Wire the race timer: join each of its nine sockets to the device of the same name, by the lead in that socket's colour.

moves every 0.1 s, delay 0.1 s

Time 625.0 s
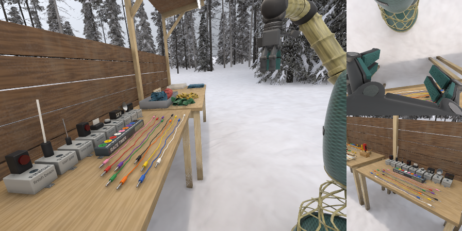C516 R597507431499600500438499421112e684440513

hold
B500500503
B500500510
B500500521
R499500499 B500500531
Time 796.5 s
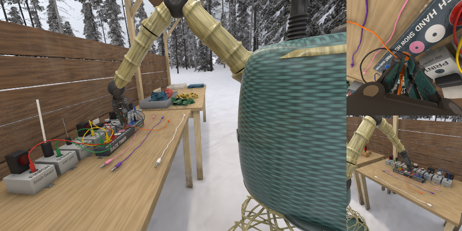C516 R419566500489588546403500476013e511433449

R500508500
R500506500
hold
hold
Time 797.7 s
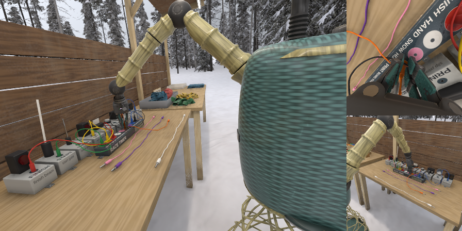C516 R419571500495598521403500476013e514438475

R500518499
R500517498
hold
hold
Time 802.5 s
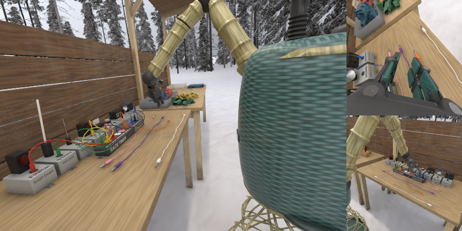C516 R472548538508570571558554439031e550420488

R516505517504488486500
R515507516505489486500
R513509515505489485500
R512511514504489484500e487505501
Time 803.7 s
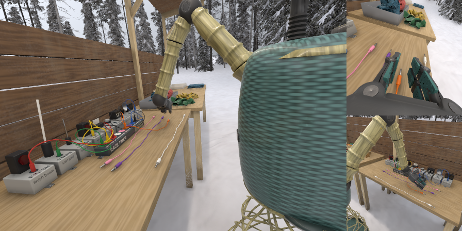C516 R483568553513548587599502484031e527431486

R499511499e491508502
R501503500500500500500
hold
hold
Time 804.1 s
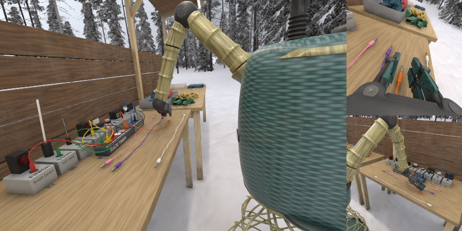C516 R483573553513547587599500486031e522436486

R500509498500501500490
R501517496
R500519497e488513505
R500518498e489513506
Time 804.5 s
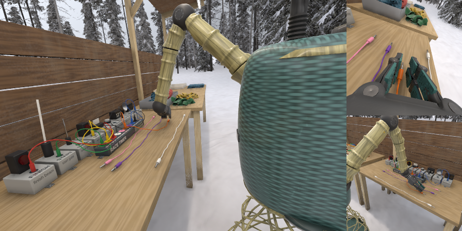C516 R483577552514547587599500485021e519438486

R501514500e491511504
R500510500e494508503
R500505499
hold
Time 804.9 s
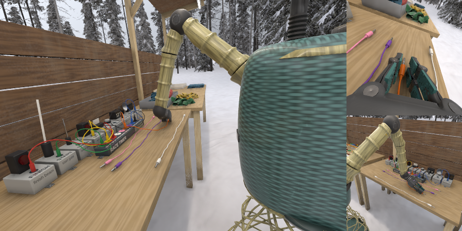C516 R483582552514547587599500484021e515443488

hold
R500504499499500500490
R500504499499500500490
R500504499499500500490
R500503500499500500487
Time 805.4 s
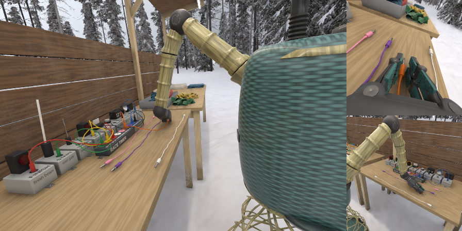C516 R483582552514546588599500485013e515443487

hold
hold
hold
hold
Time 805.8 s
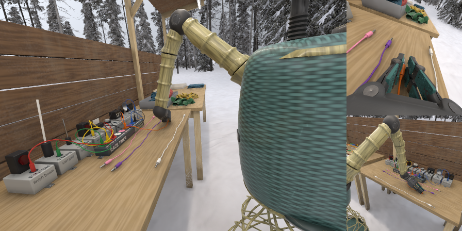C516 R483582552514546588599500484013e515443487

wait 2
R497492501496500500500
R494479503493500500500
R494466504489501502500e544471512
R493459505486503504500e557469520
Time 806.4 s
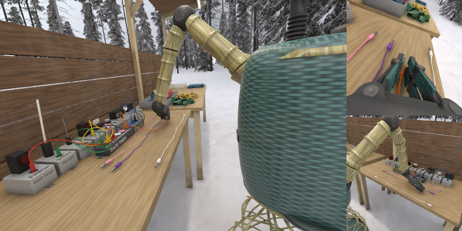C516 R482577553514552584599499484013e520439488

R491456507483505505500e561474524
R489456508483506504500e559482526
R489455508483507504500e554490527
R489456509483508504500e546497527
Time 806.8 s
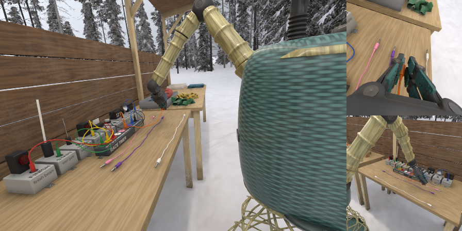C516 R477557556516572567597500477013e545427498

R485457510484510505500e535504526
R482459511485511505500e523509524
R477464512487512505500e509512521
R472468513487512505500
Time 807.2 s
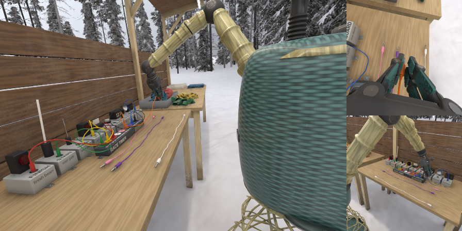C516 R470539560519588545593499462013e561428510

R468475514488513506500
R465482515489514506500
R463488514490514507500
R463493514491514508500e477525514
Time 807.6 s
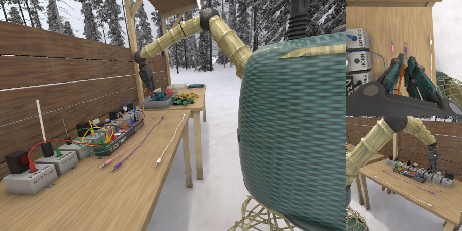C516 R456528567518596523583498444013e556436517

R464496515492514509500e477526514
R464499514492514510500e478524512
R464500513493514511500e480522510
R466500512494514511500e483521510
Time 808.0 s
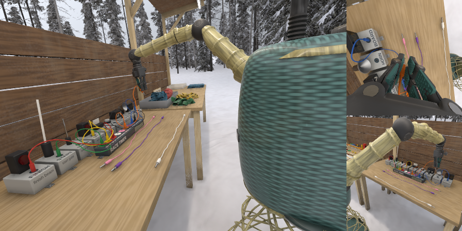C516 R440526573508599506569499428013e546447523

R467501512494514512500
R467503512494514513500
R469507511494513513500
R470511510494512514500
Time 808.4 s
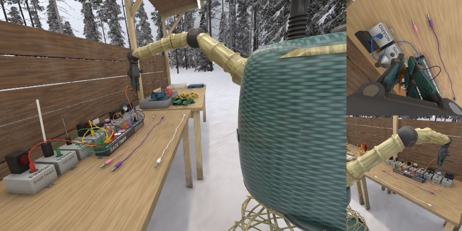C516 R425527579491599496552502415013e538456527

R474518509494512515500
R479526508494511515500
R486535506493510515500
R492539504493509515500
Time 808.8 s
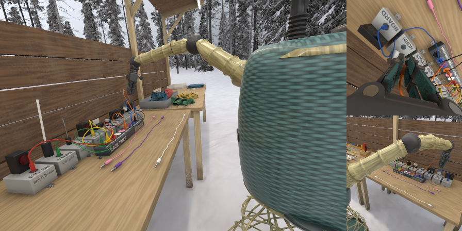C516 R415536583469594489537502407013e538465532

R497540502495506511500
R499538500497503506500
R499532498
R500523498500501501500
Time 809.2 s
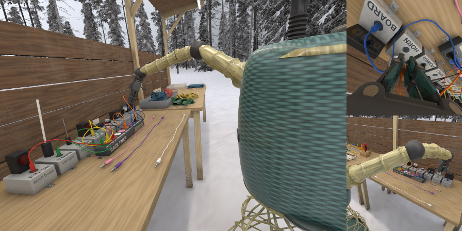C516 R413553584456588486530499404013e544472540

R501512498
hold
hold
hold
hold
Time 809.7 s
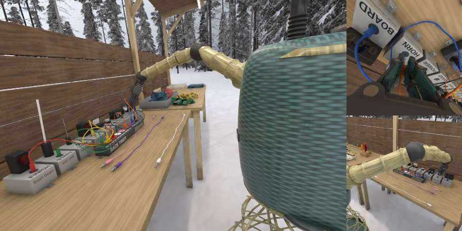C516 R413557584455588486529500404013e544475542

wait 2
R501498498
hold
R500499499
hold
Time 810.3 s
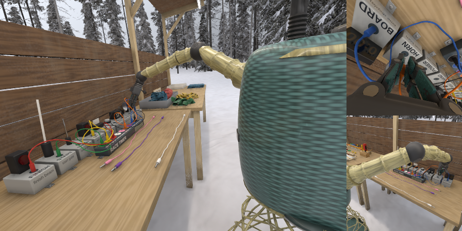C516 R413557584455588486529500404013e544474542

R499503499
R497508499
R496512499
R498511499
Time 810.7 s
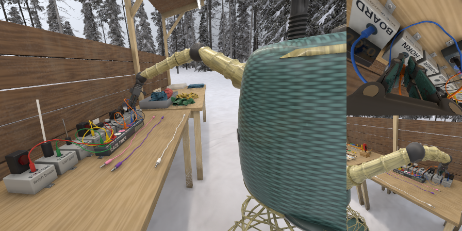C516 R412560583455588486529499404013e543475542

R500508499
R501507500
R500506499
hold
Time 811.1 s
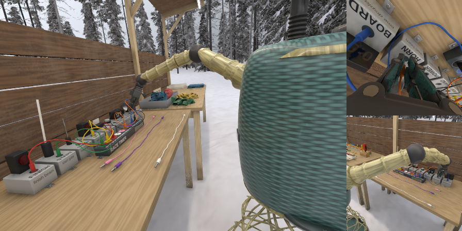C516 R412564584455588486529500404013e542477542

hold
hold
hold
R500504499502500494500
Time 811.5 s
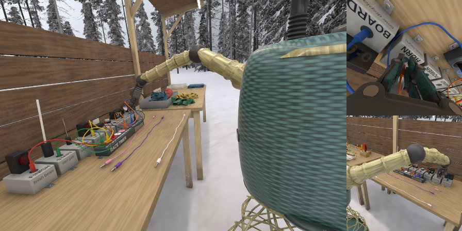C516 R412564584455588486529500404012e542478542

R500508499504500488500
R499510499505500485500
R500511499505500484500
R500513500504500483500
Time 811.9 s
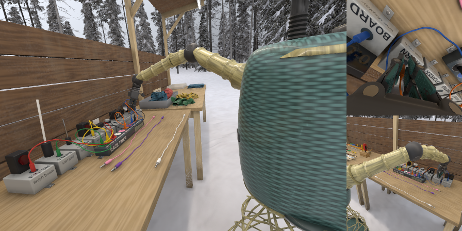C516 R412566583469595491529500404013e534477537

R500515500504500484500
R500517500503500489500e478514490
R501517500
R501518501
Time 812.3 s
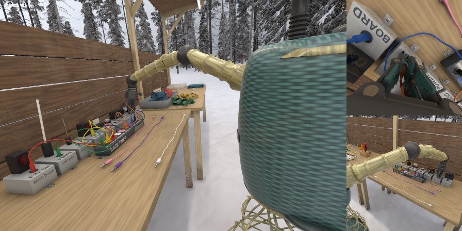C516 R412568583484599496529500404013e522479530

hold
R501518500
hold
R501516500
R500507500
R500499500
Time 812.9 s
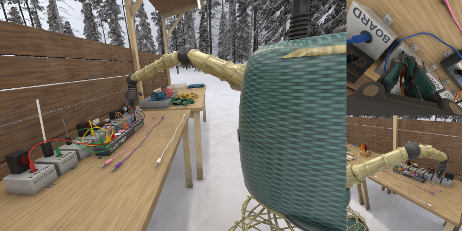C516 R412568583484599496529501404012e523480531

R500497500
hold
hold
R501497500500500500512
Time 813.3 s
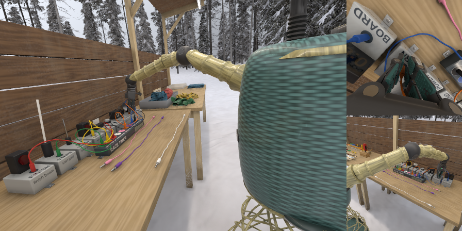C516 R412568583487599496529500404013e521480529

hold
hold
R500499499
hold
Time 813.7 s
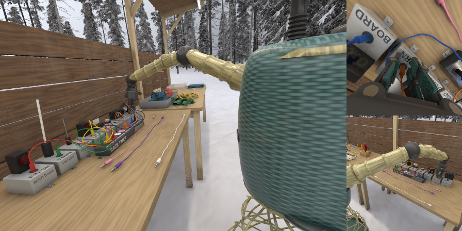C516 R412567584487599495529500404025e521479530

hold
hold
R504488500501500500505
R508477502501498499500
R510468503503493495500
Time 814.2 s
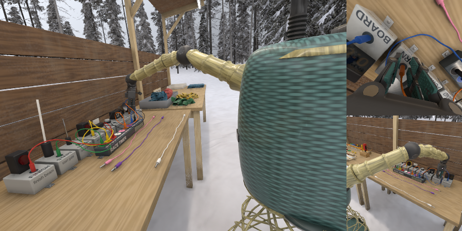C516 R412565584487599496529500404026e522478529

R510468504505489491500
R511469504506486489500
R515470504506485489500
R519473504506485490500
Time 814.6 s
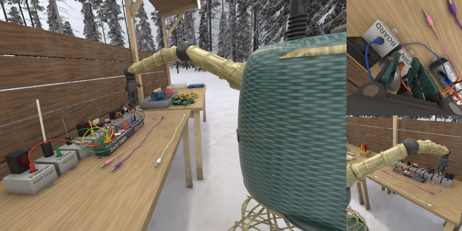C516 R417552586498600501543502410030e521473526

R521478503506485490500
R523485502507485490500
R526492502508485490500
R527498501509485491500
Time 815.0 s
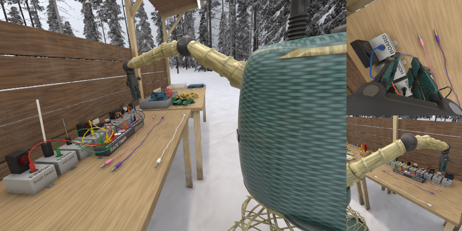C516 R426542588510599512563502422030e524466522

R526503500509486492500
R524507498510486492500e515479494
R523510498511486493500
R521512498512487493500
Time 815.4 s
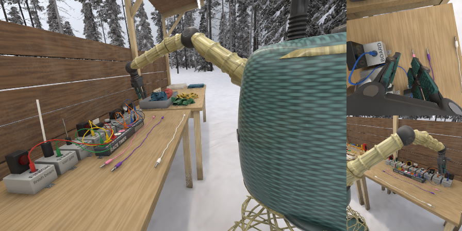C516 R438544588518594529579504439030e530455520

R519513497512488493500
R517515496513489493500
R515517496514489493500
R513519496515490493500
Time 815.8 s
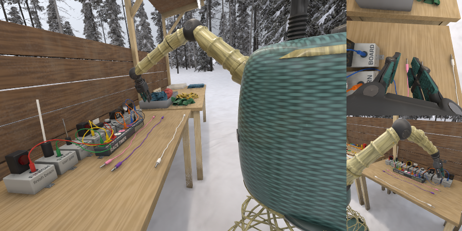C516 R446550588519585549590505456030e533447514

R510520496515491493500
R506521495515492493500e472500472
R504523495516493493500
R502525495516493493500
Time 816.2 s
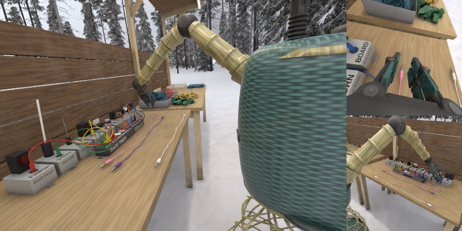C516 R451559586519569570595504470030e523444501

R499524495515494493500
R498522496512496495500
R498519498508498497500e476519487
R499511499
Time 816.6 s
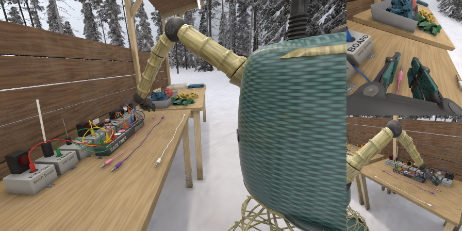C516 R451569584517550585598501480030e507451487

R500503499501500499500
hold
hold
R503509502500500500491
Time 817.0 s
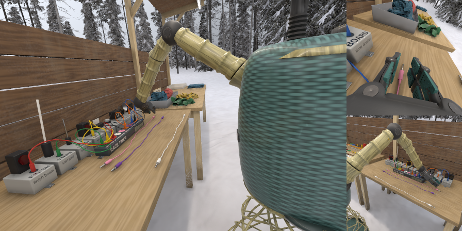C516 R451572584518547587598500480030e504454486

R506517504
R504520503
R501517501
R500514499e495510504
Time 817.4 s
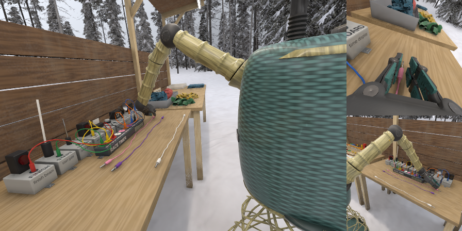C516 R452578585518547586598500480021e501458487

R500509499
R501505500
hold
hold
